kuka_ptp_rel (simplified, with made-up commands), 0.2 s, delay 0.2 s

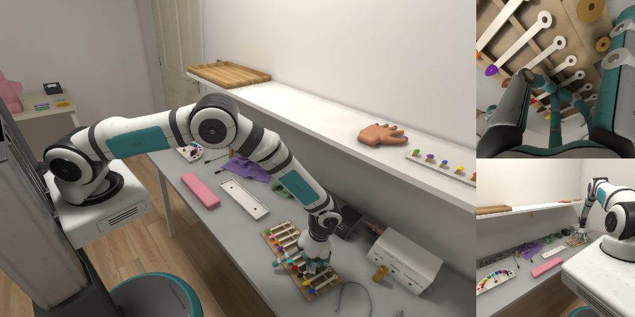R joints 46 65 71 0 45 60, 515 -463 20, 0 0 -100, -27 -96 0, 7, tips 0 -11 133, 112 -36 130, 7 9 133, -7 9 133, -113 -37 129. Torso joints 749. Base. Camera 17 -599 745, 58 59 -57, 73 -68 4

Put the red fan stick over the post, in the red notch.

PTP_REL {A1 -0.04, A2 -0.59, A3 0.25, A4 0.00, A5 0.33, A6 0.04}
GRIP(0.0)
SET_index({index_x -2.8, index_y 0.4, index_z 2.8})
SET_little({little_x 4.5, little_y 2.1, little_z 4.4})
